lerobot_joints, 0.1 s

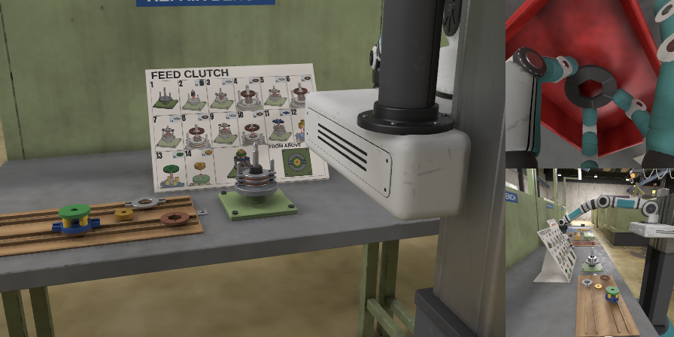R joints 16 76 45 0 59 -101, 752 -199 22, 0 0 -100, 9 100 0, 51, tips 0 -33 146, 89 -29 145, 20 28 146, -20 27 146, -91 -30 145. Torso joints 755. Base. Camera -495 430 406, 93 -20 -30, -22 -98 -1
{"j1.pos": 16.1, "j2.pos": 75.7, "j3.pos": 45.5, "j4.pos": 0.0, "j5.pos": 58.8, "j6.pos": -101.2, "grip.pos": 33, "thumb_x.pos": 0.0, "thumb_y.pos": -33.1, "thumb_z.pos": 146.5, "index_x.pos": 89.5, "index_y.pos": -29.3, "index_z.pos": 144.7, "middle_x.pos": 20.5, "middle_y.pos": 27.9, "middle_z.pos": 146.4, "ring_x.pos": -19.8, "ring_y.pos": 27.0, "ring_z.pos": 146.3, "little_x.pos": -91.4, "little_y.pos": -29.8, "little_z.pos": 144.5, "t1.pos": 755.0, "forward.pos": 0.0, "left.pos": 0.0, "turn_left.pos": 0.0}

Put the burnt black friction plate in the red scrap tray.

{"j1.pos": 16.1, "j2.pos": 76.2, "j3.pos": 45.2, "j4.pos": 0.0, "j5.pos": 58.4, "j6.pos": -101.1, "grip.pos": 23, "thumb_x.pos": 0.0, "thumb_y.pos": -24.1, "thumb_z.pos": 143.2, "index_x.pos": 89.1, "index_y.pos": -29.3, "index_z.pos": 144.6, "middle_x.pos": 15.8, "middle_y.pos": 21.4, "middle_z.pos": 144.1, "ring_x.pos": -15.6, "ring_y.pos": 21.6, "ring_z.pos": 143.8, "little_x.pos": -91.1, "little_y.pos": -29.8, "little_z.pos": 144.6, "t1.pos": 755.1, "forward.pos": 0.0, "left.pos": 0.0, "turn_left.pos": 0.0}
